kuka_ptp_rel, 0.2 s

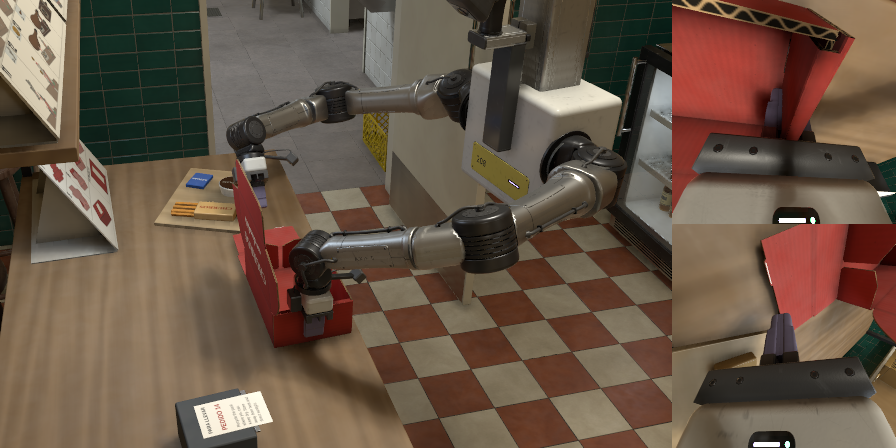R joints 57 59 -58 92 106 -72 32, 548 -307 72, 8 62 -78, 10 77 63, 0. L joints 95 24 -114 79 101 -68 44, 606 133 35, 0 -3 -100, 13 99 -3, 9. Torso joints 317. Base. Camera 1129 1275 1022, -38 -77 -51, -90 44 2

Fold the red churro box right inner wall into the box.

R: PTP_REL {A1 -3.29, A2 -0.91, A3 0.23, A4 -2.76, A5 1.27, A6 2.05, A7 -4.39}
L: PTP_REL {A1 -0.82, A2 1.41, A3 1.37, A4 0.06, A5 1.29, A6 1.05, A7 -1.74}
L: GRIP(0.0)
